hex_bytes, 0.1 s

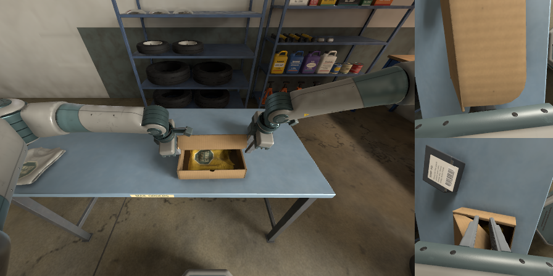R 175 466 456, -10 94 33, -6 33 -94, 28. L -132 495 456, 7 92 38, 9 38 -92, 0. Base. Head 0 42. Camera 583, 0 67 74, 100 0 0

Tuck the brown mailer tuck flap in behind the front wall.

7E37EE73B7AD7E9809BCD800800800800800800FFF800800800800800
